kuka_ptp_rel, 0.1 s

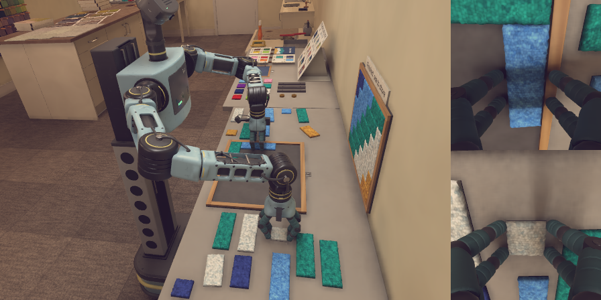R joints 84 65 -98 84 89 -76 21, 500 -400 15, 0 0 -100, 100 -2 0, 43, tips 19 -29 131, 19 31 131, -19 30 131, -19 -29 131. L joints 71 29 -86 110 72 -95 -10, 394 68 25, 0 8 -100, 0 100 8, 50, tips 19 33 131, 19 -33 131, -19 -33 131, -19 33 131. Torso joints 640. Base. Camera 515 -1057 711, -19 82 -53, 98 18 -7

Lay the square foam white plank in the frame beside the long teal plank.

R: PTP_REL {A1 0.46, A2 0.22, A3 0.23, A4 0.34, A5 0.07, A6 -0.66, A7 0.08}
R: GRIP(28.1)
L: PTP_REL {A1 -0.04, A2 0.35, A3 0.00, A4 0.24, A5 -0.03, A6 0.06, A7 -0.10}
L: GRIP(51.3)
